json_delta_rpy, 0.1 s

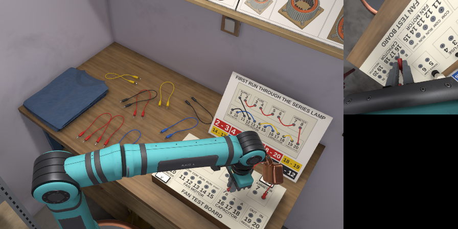R 213 -513 149, -3 9 -100, 92 39 1, 10. Camera -350 -359 1153, 66 6 -75, 9 -100 -1

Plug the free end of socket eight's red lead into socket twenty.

{"arm": {"position": {"x": -9.0, "y": -5.9, "z": 0.7}, "rotation": {"roll": -3.3, "pitch": -1.7, "yaw": 1.4}, "grip": 0.00}}
